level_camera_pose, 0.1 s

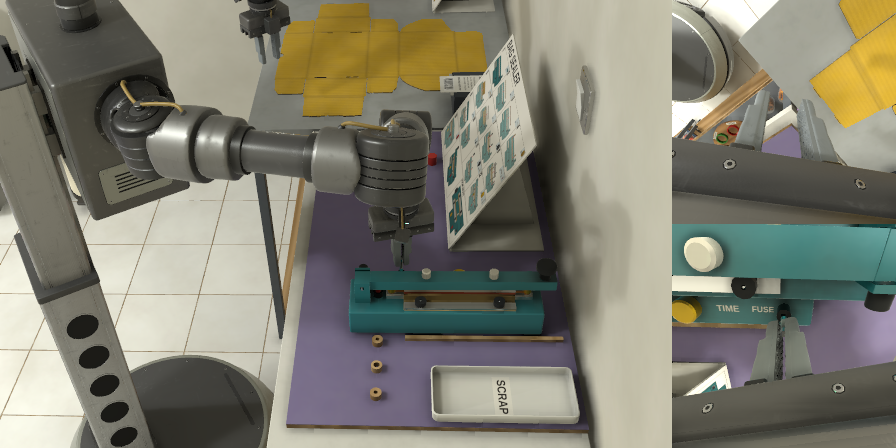R 63 1068 1137, 0 100 1, -98 0 -20, 5. L -216 988 1782, 0 100 0, 82 0 57, 28. Base. Camera 1973, -4 65 76, 100 6 0
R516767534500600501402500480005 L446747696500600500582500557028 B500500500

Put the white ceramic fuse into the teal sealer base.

R516768534500600502402500480000
